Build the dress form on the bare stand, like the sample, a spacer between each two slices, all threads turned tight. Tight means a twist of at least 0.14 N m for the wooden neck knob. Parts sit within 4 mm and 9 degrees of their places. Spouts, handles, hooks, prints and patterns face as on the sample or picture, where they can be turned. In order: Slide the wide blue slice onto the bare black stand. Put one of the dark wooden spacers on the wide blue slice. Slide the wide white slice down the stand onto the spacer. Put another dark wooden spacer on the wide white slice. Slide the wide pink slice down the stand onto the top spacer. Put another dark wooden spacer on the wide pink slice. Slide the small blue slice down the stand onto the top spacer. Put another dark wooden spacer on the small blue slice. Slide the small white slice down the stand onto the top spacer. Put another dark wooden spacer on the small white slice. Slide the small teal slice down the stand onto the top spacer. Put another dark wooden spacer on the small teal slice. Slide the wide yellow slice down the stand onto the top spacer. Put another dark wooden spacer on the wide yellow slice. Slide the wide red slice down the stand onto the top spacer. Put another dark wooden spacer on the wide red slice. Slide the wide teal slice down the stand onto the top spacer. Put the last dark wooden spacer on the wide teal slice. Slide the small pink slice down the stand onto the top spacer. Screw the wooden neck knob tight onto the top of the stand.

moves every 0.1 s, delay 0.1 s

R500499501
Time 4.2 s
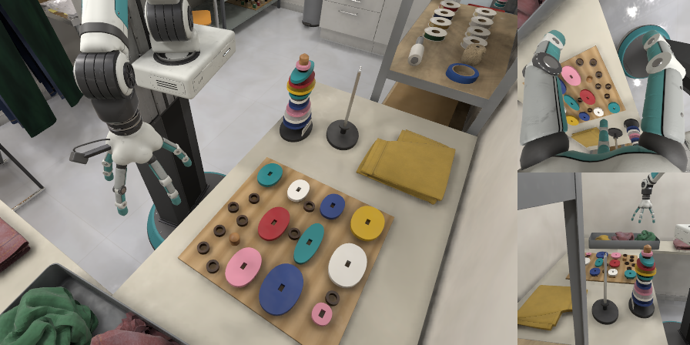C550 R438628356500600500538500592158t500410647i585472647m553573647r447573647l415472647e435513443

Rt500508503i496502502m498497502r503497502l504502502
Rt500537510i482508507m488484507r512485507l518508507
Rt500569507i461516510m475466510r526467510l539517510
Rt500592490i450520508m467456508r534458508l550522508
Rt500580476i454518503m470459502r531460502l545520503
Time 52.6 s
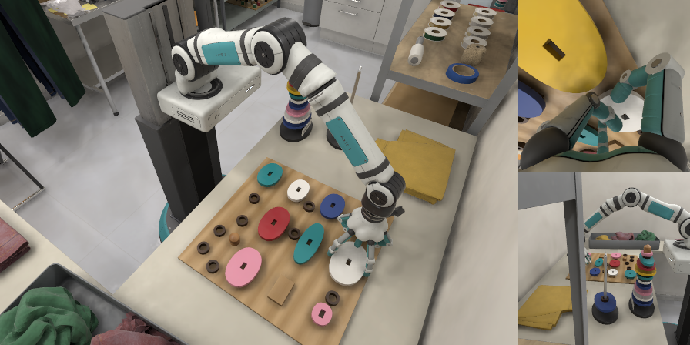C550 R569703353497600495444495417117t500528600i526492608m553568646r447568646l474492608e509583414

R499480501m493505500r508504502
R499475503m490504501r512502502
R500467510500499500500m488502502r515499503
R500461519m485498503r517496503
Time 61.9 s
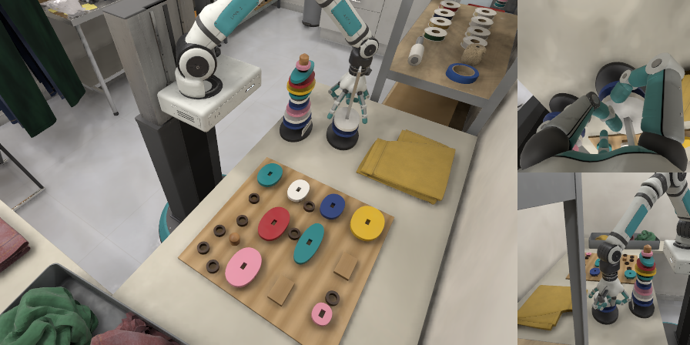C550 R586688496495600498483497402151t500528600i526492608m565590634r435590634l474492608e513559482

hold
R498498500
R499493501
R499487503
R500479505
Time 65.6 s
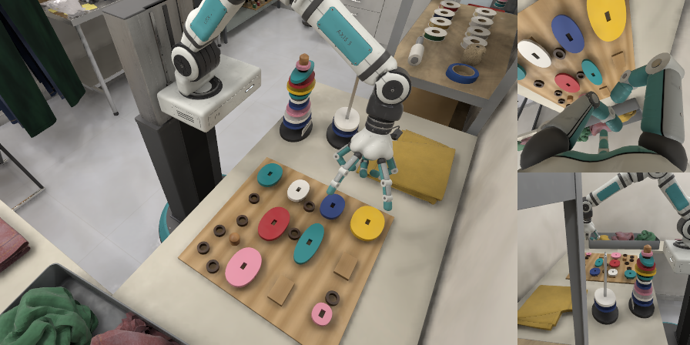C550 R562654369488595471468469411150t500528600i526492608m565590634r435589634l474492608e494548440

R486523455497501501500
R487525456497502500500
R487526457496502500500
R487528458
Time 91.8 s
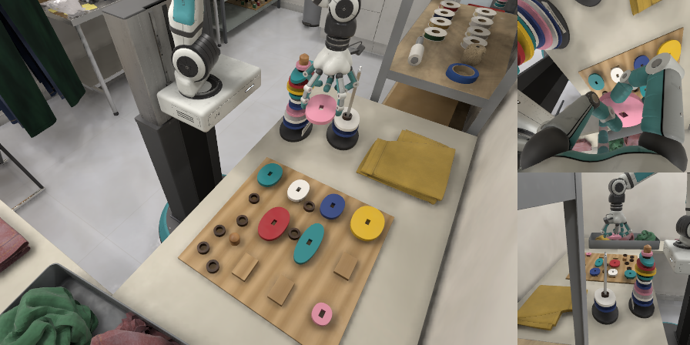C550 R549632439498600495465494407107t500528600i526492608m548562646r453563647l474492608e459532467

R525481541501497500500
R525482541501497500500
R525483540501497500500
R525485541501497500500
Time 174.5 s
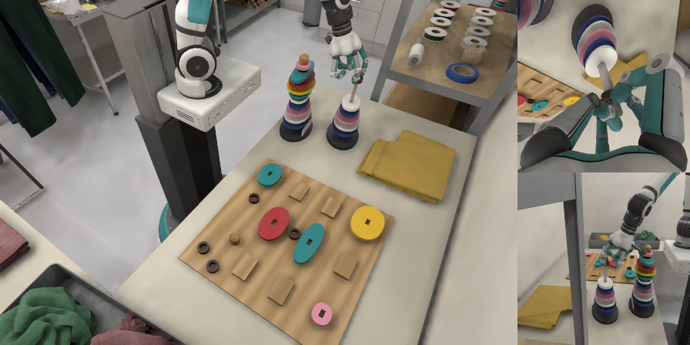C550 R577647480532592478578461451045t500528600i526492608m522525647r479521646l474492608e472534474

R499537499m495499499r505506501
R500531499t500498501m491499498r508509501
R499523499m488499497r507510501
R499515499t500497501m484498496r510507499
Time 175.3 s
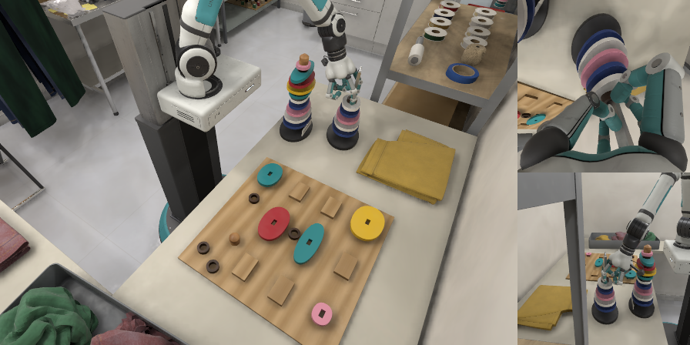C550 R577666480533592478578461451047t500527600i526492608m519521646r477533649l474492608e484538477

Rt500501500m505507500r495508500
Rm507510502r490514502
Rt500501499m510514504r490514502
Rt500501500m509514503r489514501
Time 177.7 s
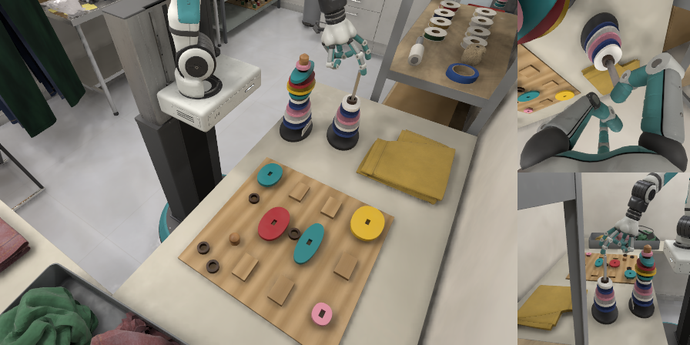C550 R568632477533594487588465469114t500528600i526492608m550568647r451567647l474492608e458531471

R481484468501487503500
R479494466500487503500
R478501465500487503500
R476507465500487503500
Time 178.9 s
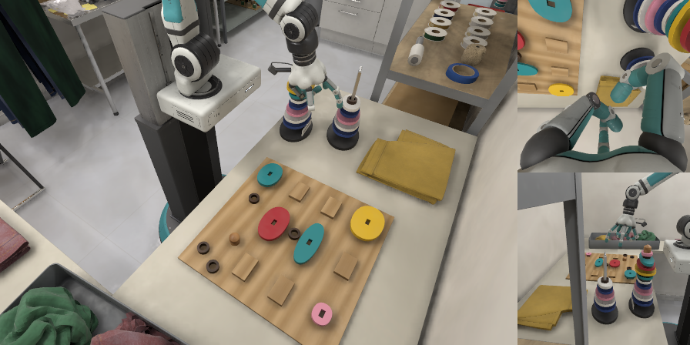C550 R536641436523597507592476529114t500528600i526492608m549568647r451567647l474492608e442532473

R466524470498484503500
R465526471498483503500
R466527472498483503500
R467529474498484503500
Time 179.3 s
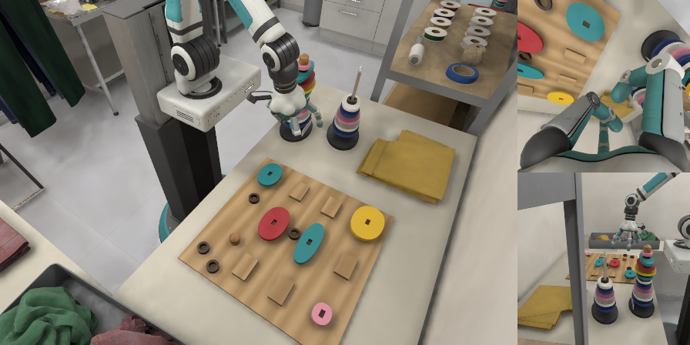C550 R521652423517598511583480552114t500528600i526492608m549568647r451567647l474492608e448531472

R467532476497484503500
R469535477497483503500
R472537479497483503500
R476541483497486502500
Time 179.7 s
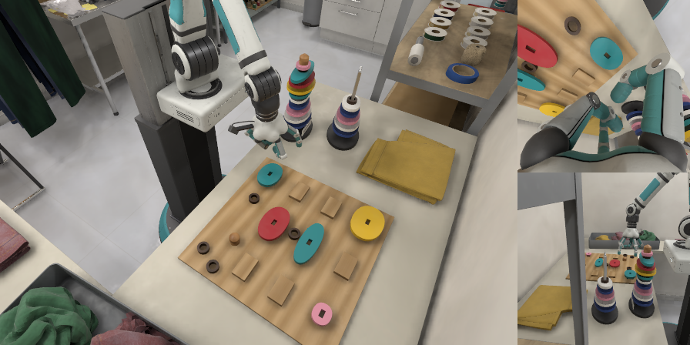C550 R507667413511599512568484572114t500528600i526492608m549568647r451567647l474492608e456532463

R481542487497489502500
R487539491498492501500
R492533494498495501500
R496524497
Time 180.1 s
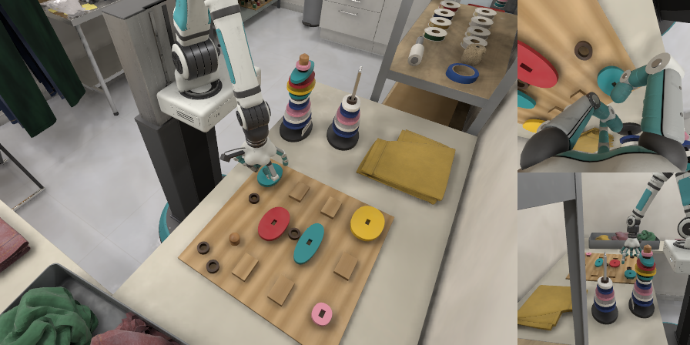C550 R499685408507599511557487581114t500528600i526492608m549568647r451567647l474492608e465535447

R498515499
R499507500
hold
hold
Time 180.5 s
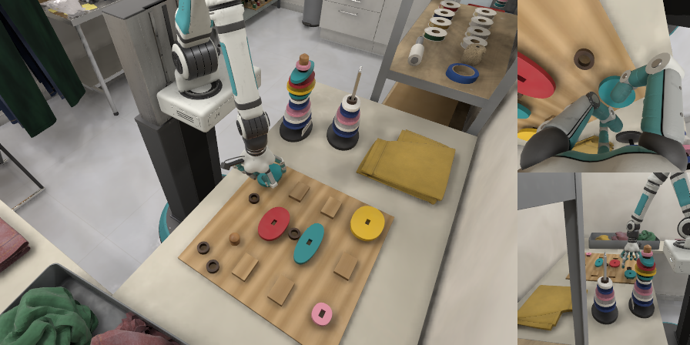C550 R499691407507599510556488582114t500528600i526492608m549568647r451567647l474492608e469538440

hold
hold
R499500500
hold
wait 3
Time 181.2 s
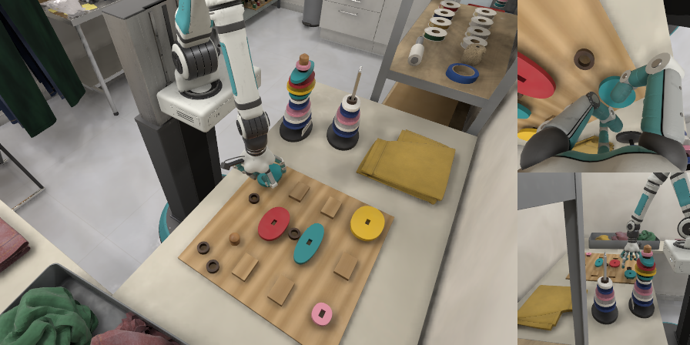C550 R499691407507599510556488582114t500528600i526492608m549568647r451567647l474492608e469538440

hold
R500500501
hold
hold
hold
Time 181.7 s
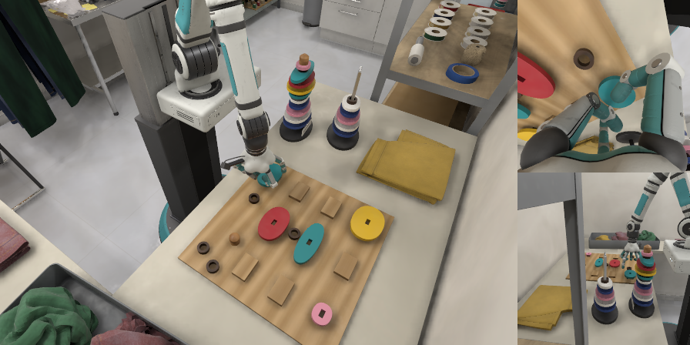C550 R499691407507599510556488582114t500528600i526492608m549568647r451567647l474492608e469538440

R499504500
R499511500
R500517500
R500520500
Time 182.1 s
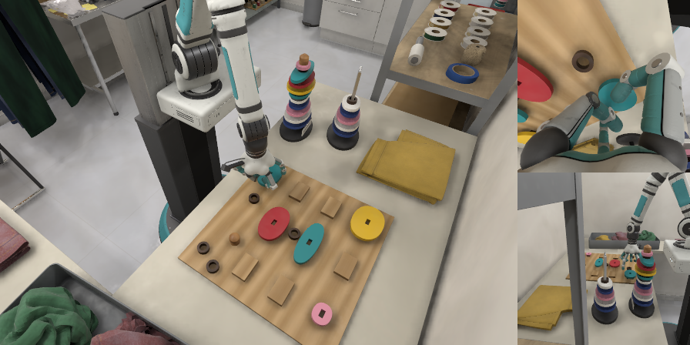C550 R499694407507599510556488582114t500528600i526492608m549568647r451567647l474492608e471540438

R499518500
R499513500
R499509500
R499507501
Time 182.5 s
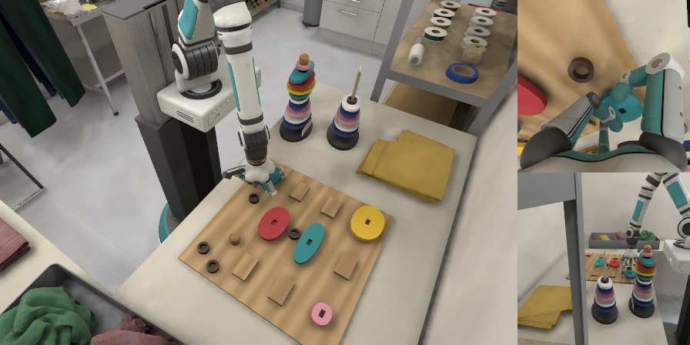C550 R499702407506599510556488582114t500528600i526492608m549568647r451567647l474492608e475544431

R499504500
hold
hold
hold
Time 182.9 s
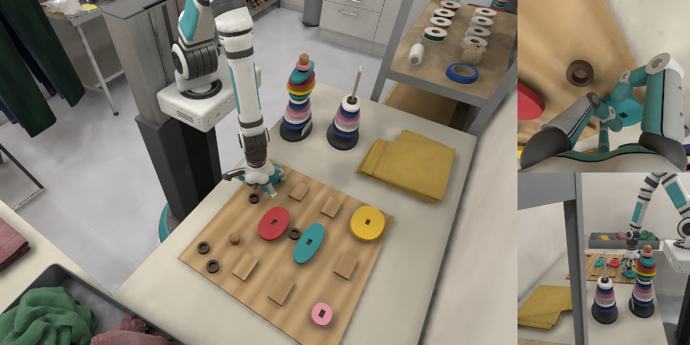C550 R499703407507599510556488582114t500528600i526492608m549568647r451567647l474492608e476545429

Rm497496500r503495500
hold
Rm497496500r503495500
Rm497496500r504495500
Rm497495500r504495500
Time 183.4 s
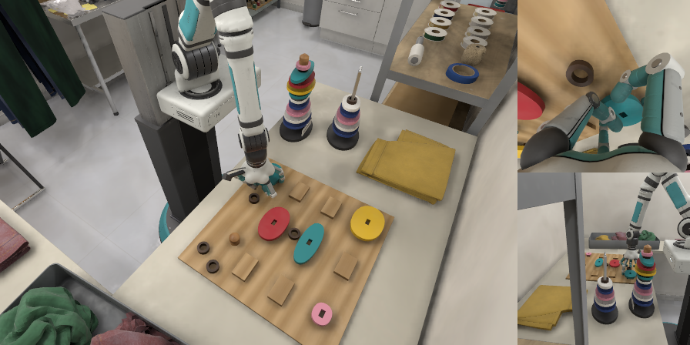C550 R499703407507599510556488582107t500528600i526492608m546564647r454562647l474492608e476545429

hold
Rm497496499r505495499
Rm495497499r506496499
Rm494497499r507496499
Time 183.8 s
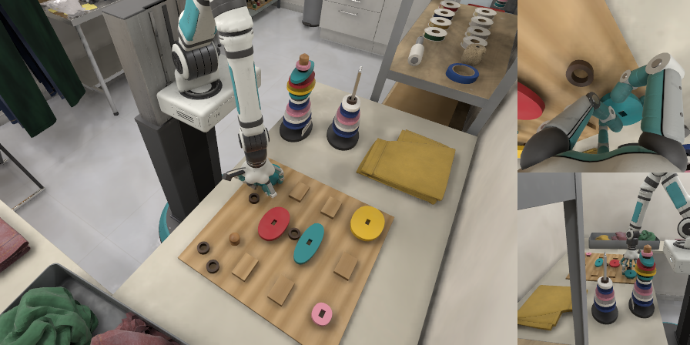C550 R499703407506599510556488582100t500528600i526492608m545559647r457557646l474492608e476545429

Rm491497500r508498500
Rm488496500r509501501
Rm485496501r509503502
R499498500
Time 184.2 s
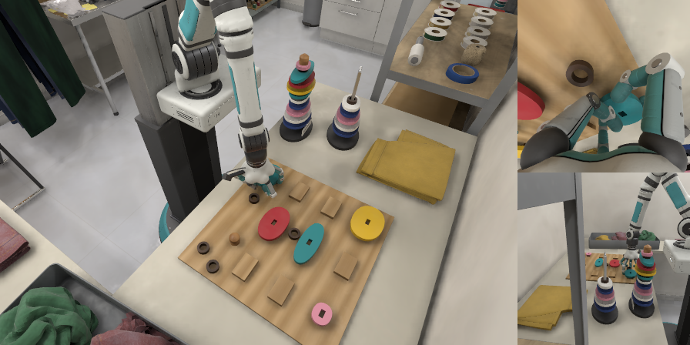C550 R499703407506599510556488582099t500528600i526492608m544558646r457557646l474492608e476545429

R499493500
R499487501
R500482501
R501476501
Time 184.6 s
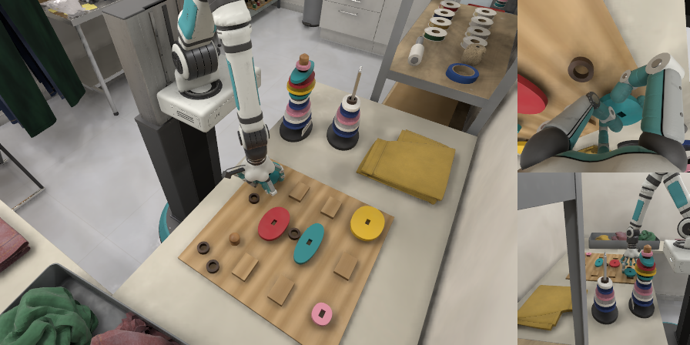C550 R499700407507599510556488582100t500528600i526492608m541556646r455561646l474492608e475543432

R506467504501499500500
R512460508
R518456512500498500500
R522456515500496500500
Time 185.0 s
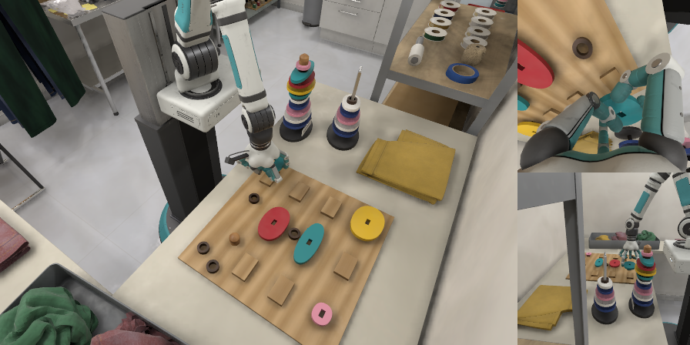C550 R503684410506599510555488583100t500528600i526492608m541556646r455561646l474492608e468537444

R525458516500495500500
R527459517501495500500
R528460518501495499500
R529462518501495499500
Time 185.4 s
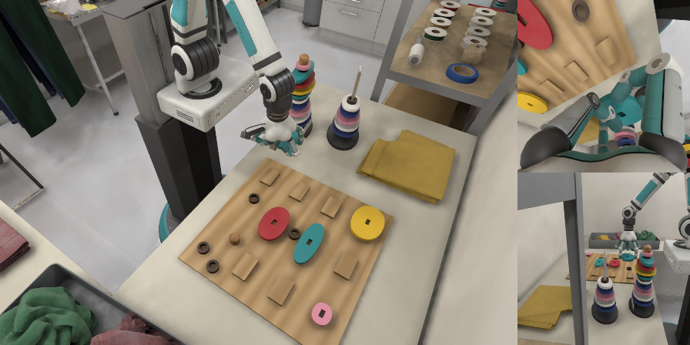C550 R515666417505599510549489587100t500528600i526492608m541556646r455561646l474492608e460532460

R530463519501494500500
R531463520501494500500
R531464520501495499500
R532465520500495499500
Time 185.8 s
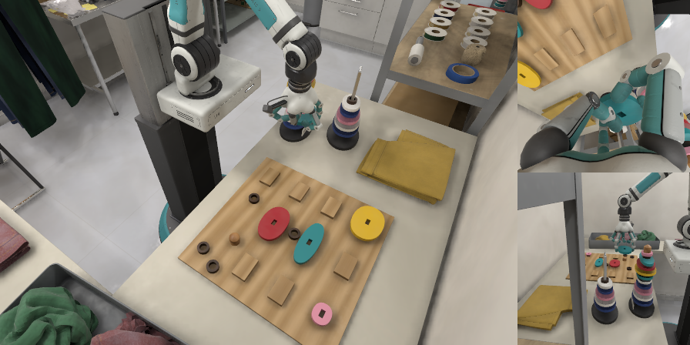C550 R529649426504599510541489590100t500528600i526492608m541556646r455561646l474492608e455531466

R532466521500495500500
R532466521501495500500
R533467522501495500500
R533468523501495499500
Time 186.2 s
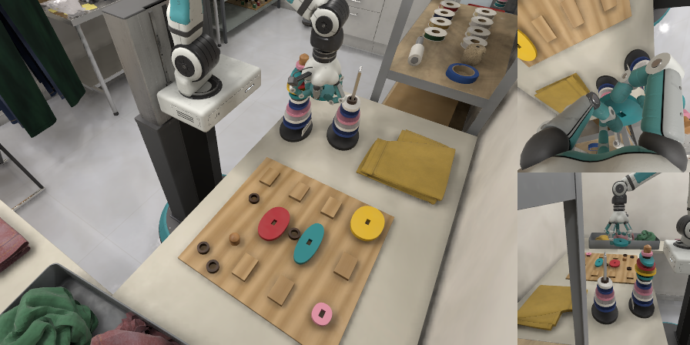C550 R543634435503599510534489593100t500528600i526492608m541556646r455561646l474492608e455531467

R534470524501494499500
R534473526501495500500
R536478528501496500500
R537483529500497499500
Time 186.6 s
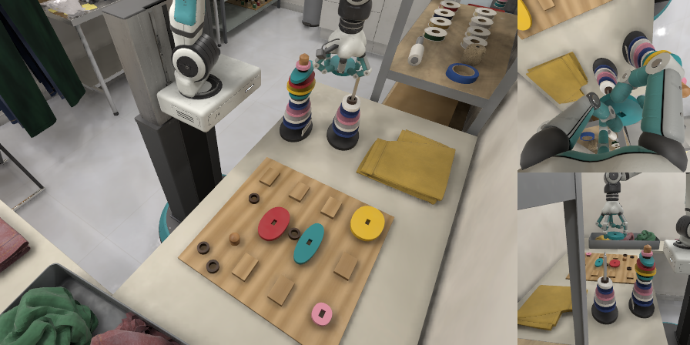C550 R559622447502599511527489596100t500528600i526492608m541556646r455561646l474492608e462532466

R537494529
R535505528
R527516521
R517523513
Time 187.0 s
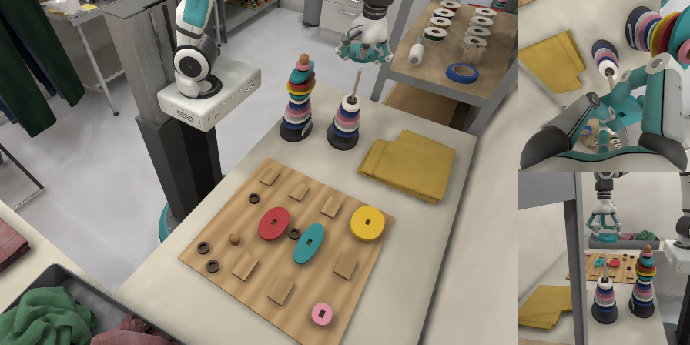C550 R576621460502599510525489596100t500528600i526492608m541556646r455561646l474492608e474535466

R507520506
R500514502
R497507500
hold
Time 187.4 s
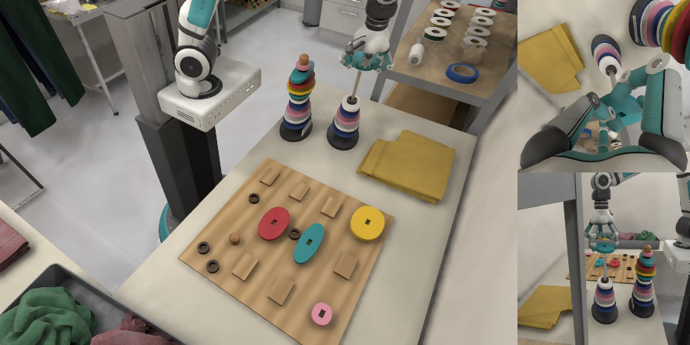C550 R579629462503599511525489596100t500528600i526492608m541556646r455561646l474492608e480537466

hold
hold
hold
hold
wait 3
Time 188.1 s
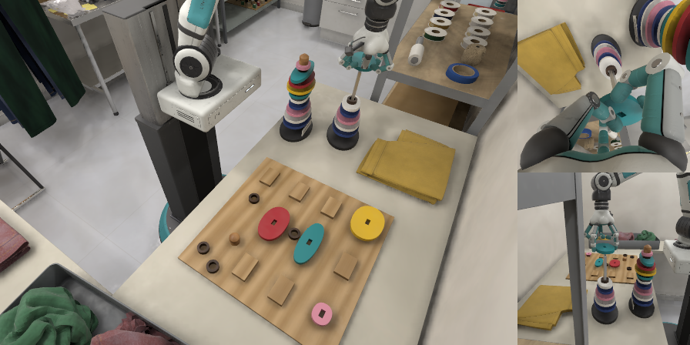C550 R579630462503599511525489596100t500528600i526492608m541556646r455561646l474492608e480537466

hold
R498498499
hold
hold
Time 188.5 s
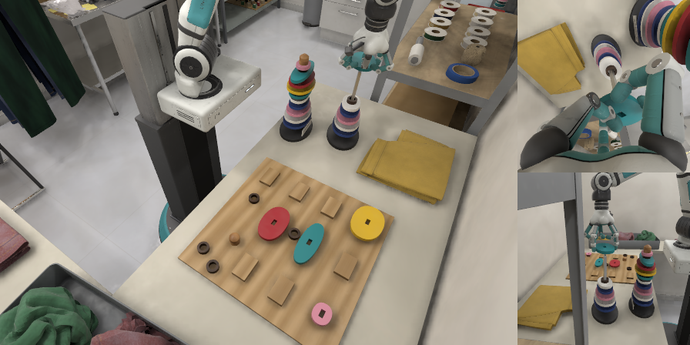C550 R579629462503599511525489596100t500528600i526492608m541556646r455561646l474492608e480536466

hold
R498500500501501500500
R497501501501502500500
R496501501501503500500
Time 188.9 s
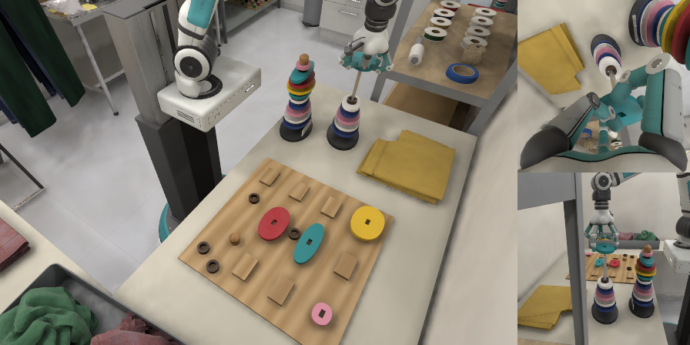C550 R579630462503599511526488596100t500528600i526492608m541556646r455561646l474492608e480536466

R496501501500503499500
R496501500500503499500
R497502500501503499500
R497505500
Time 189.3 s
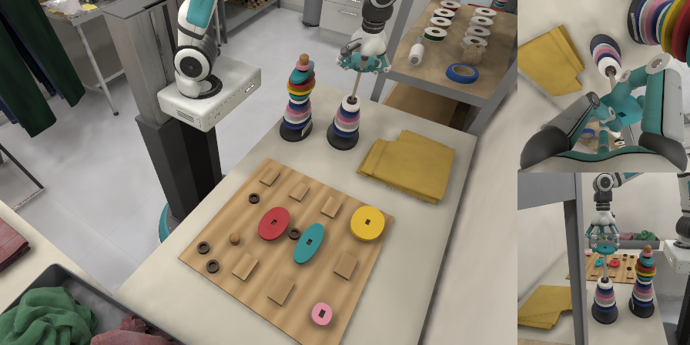C550 R578631463504599512530488595100t500528600i526492608m541556646r455561646l474492608e479536466

R498508500500501500500
R498508500
R498508500
R498508499
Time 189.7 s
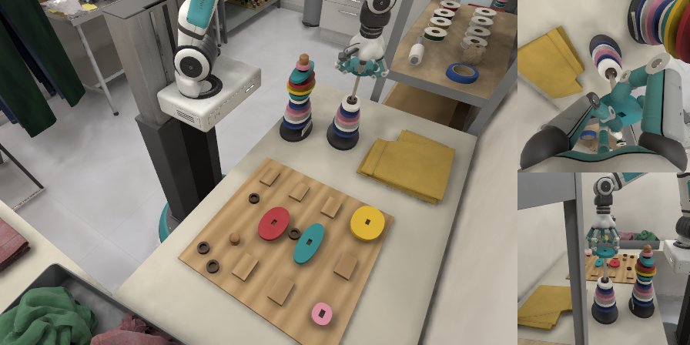C550 R577635463504599512532487594100t500528600i526492608m541556646r455561646l474492608e480536466

R499509499
R499512500
R498517500
R498525500
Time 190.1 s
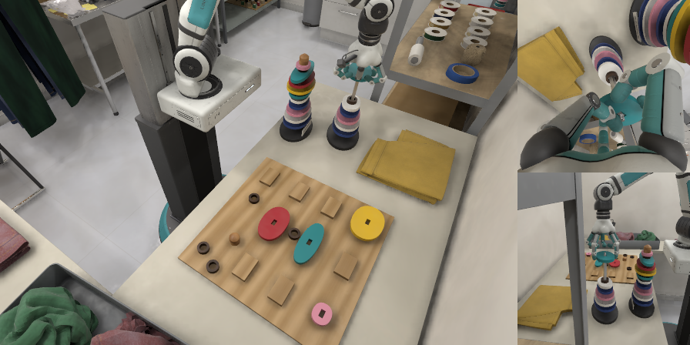C550 R578640463504599512532487594100t500528600i526492608m541556646r455561646l474492608e481537466

R498532500
R499536500
R498535500m501504500r506494500
R498528500m502506501r508493501
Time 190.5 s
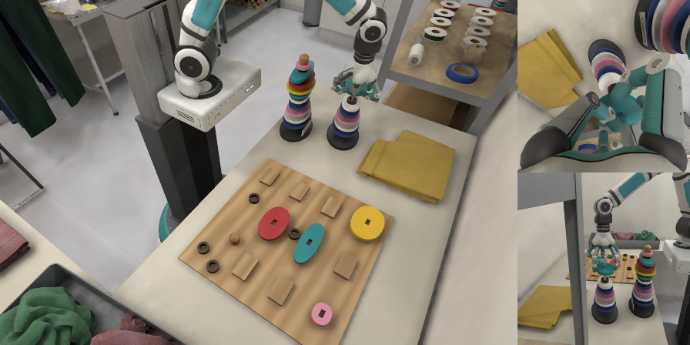C550 R577655463504599512532487594100t500528600i526492608m541556646r454561646l474492608e487539465

R499520499m501506500r510492501
R498513500m500505500r513493501
R497508500m497501500r514494500
Rm494497500r515496500
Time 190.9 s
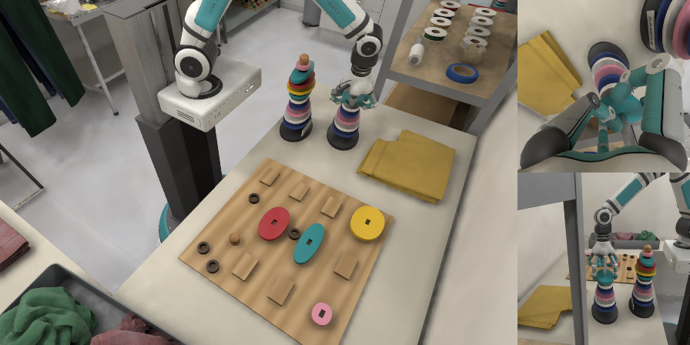C550 R578663463505599512532487594101t500528600i526492608m545562646r457557647l474492608e492542465

hold
hold
Rm500500502r498502501
Rm498497503r499501502
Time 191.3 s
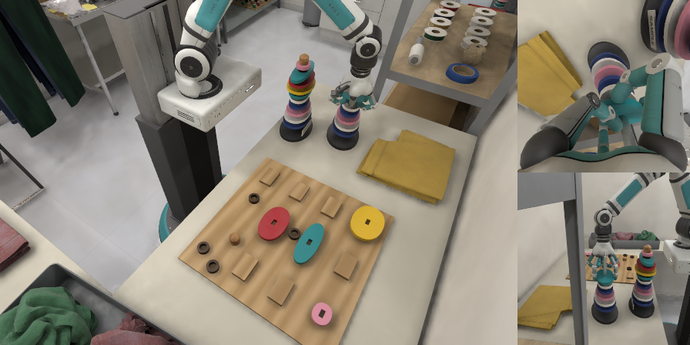C550 R578664463505599512532487594100t500528600i526492608m544561646r457557646l474492608e492542465

Rm496495504r500499502
R498499500m499499502r503499503
Rm503505500r504501502
Rm507511497r504503502
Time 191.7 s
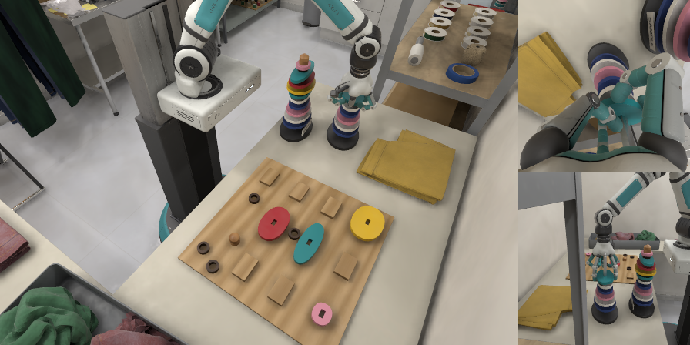C550 R577664463505599512532487594101t500528600i526492608m543559649r454559648l474492608e492542465

Rm508512496r503508500
Rm506508498r500511498
Rr497514496
Rm501500500r493514495
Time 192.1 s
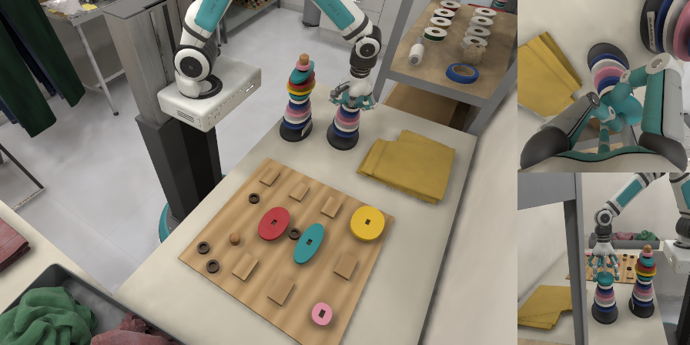C550 R577664463504599512532487594115t500528600i526492608m551571646r454567648l474492608e492542465

Rr489510495
Rr494501499
R499498499r499495502
R498493498m501501500r503493503
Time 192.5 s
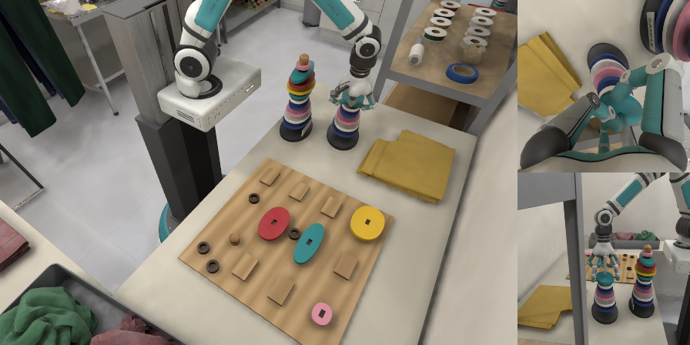C550 R577664463504599512532487594124t500528600i526492608m551570646r445577644l474492608e492542465

R497487496
R495482493
R491478489
R481477480500501500500
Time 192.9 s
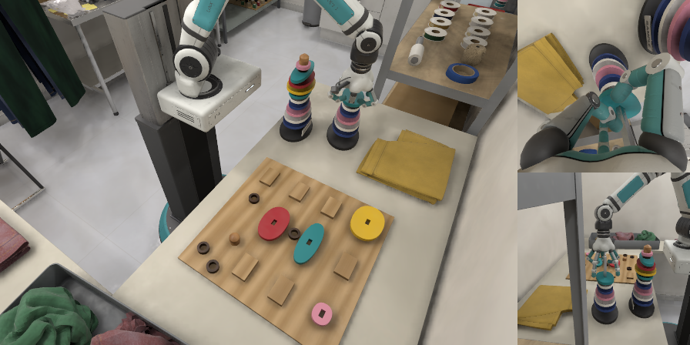C550 R576658460505599512532487594120t500528600i526492608m552571646r448572646l474492608e489541464

R471478473501502500500
R463484468502503499500
R460492466503504499500
R459500467503506499500
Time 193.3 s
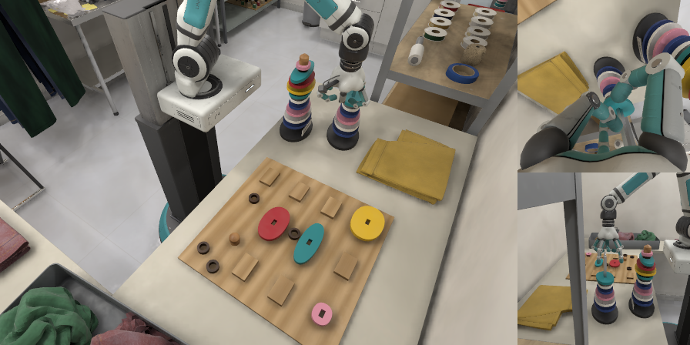C550 R563651448506599514535485592120t500528600i526492608m552571646r448571647l474492608e477536463

R459506468503506499500
R459509468503505499500
R459512468503506499500
R459514468503506499500
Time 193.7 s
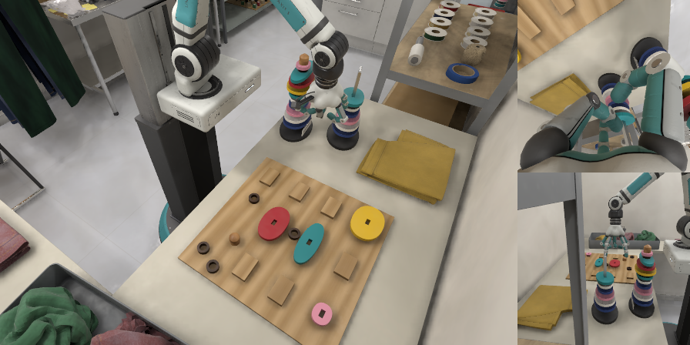C550 R545654434510598519542479588120t500528600i526492608m552571646r448571647l474492608e467533461

R459515469503506499500
R459516470503506499500
R460517470503505499500
R460518470503505499500
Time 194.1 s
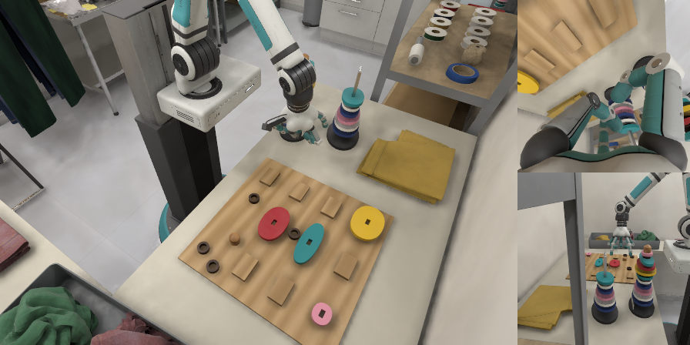C550 R528661421514596523550473582120t500528600i526492608m552571646r448571647l474492608e463533459

R460519470503506498500
R461520471502506498500
R461521471502506499500
R462523471503506499500
